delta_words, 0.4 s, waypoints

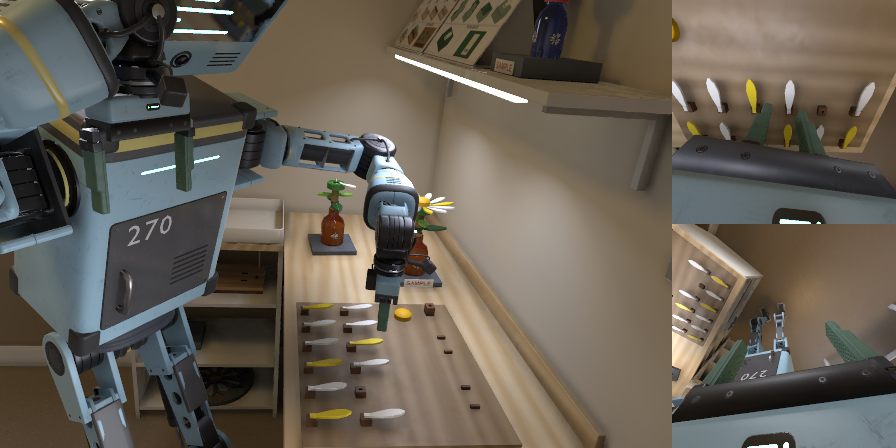R -221 213 613, 0 100 0, -56 0 -83, 110. L 146 597 976, 0 100 2, -11 2 -99, 34. Base. Camera 733, 3 36 93, 100 -7 0

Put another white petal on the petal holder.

R right 0 L right 16 down 50 near 156 ccw 11
